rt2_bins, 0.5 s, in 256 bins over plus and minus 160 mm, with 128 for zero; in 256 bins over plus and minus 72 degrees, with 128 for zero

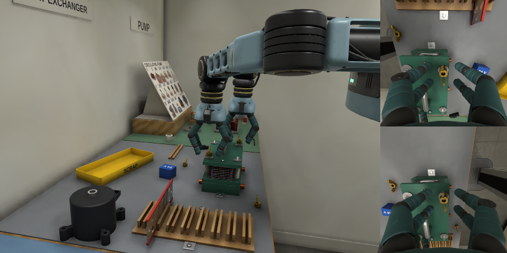R 413 -106 120, 0 0 -100, -100 2 0, 40, tips 19 -28 131, 19 28 131, -19 28 131, -19 -28 131. L 496 34 120, 0 0 -100, 100 -1 0, 40, tips 18 28 131, 19 -28 131, -19 -28 131, -19 28 131. Base. Camera 420 773 374, 17 -95 -25, -98 -18 3

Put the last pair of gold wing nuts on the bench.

0 128 128 128 128 128 128 208 128 134 128 128 122 128 128 123 128 128 134 128 128 128 128 128 128 128 208 128 122 128 128 134 128 128 134 128 128 122 128 128 128 128
